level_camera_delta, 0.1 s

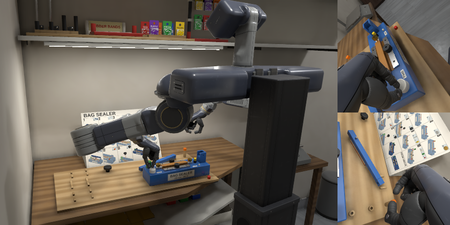R 145 477 1418, 0 100 0, -97 0 25, 6, tips 17 32 107, 18 61 108, 7 43 74, -10 40 66, -21 39 59. L -63 551 1177, 0 100 0, -91 0 -41, 0, tips 15 -36 124, 16 -53 126, 6 -43 74, -10 -40 66, -21 -39 60. Base. Camera 657, 1 25 97, 100 -3 0

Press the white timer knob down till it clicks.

R500500500t500500500i500500500m499500500r500500500l500500500 L501503500t500496500i500502500m500500500r500500500l500500500 B500500500
